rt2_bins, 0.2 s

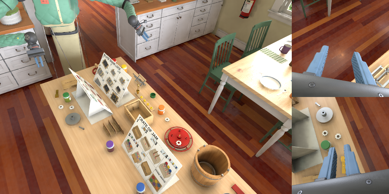R 685 -99 1111, 63 14 -76, 22 -98 0, 15. L 419 799 1105, 28 61 -74, 91 -41 0, 46. Base. Camera 2003 355 2053, -66 20 -73, 24 97 5

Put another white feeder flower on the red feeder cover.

0 128 128 128 128 128 128 219 128 128 128 128 128 128 148 151 80 140
